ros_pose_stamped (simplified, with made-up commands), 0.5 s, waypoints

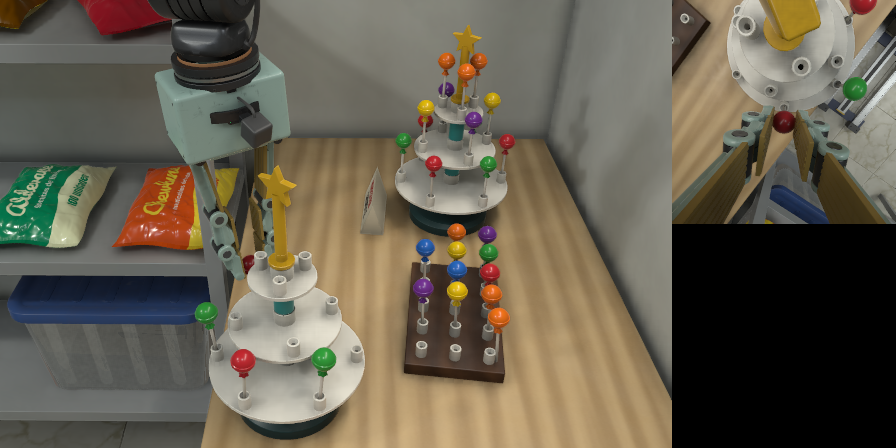R 742 -344 177, 1 -6 -100, -45 89 -6, 25. Base. Camera 63 -458 704, 82 1 -58, 1 -100 0
pose: {position: {x: 0.7425, y: -0.3441, z: 0.1772}, orientation: {x: 0.234, y: -0.972, z: 0.031, w: 0.004}}
gripper: {position: 0.0251}
base: {forward: 0.0000, left: 0.0000, turn_left: 0.000}

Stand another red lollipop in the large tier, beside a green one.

pose: {position: {x: 0.7426, y: -0.3440, z: 0.1682}, orientation: {x: 0.233, y: -0.972, z: 0.031, w: 0.004}}
gripper: {position: 0.0323}
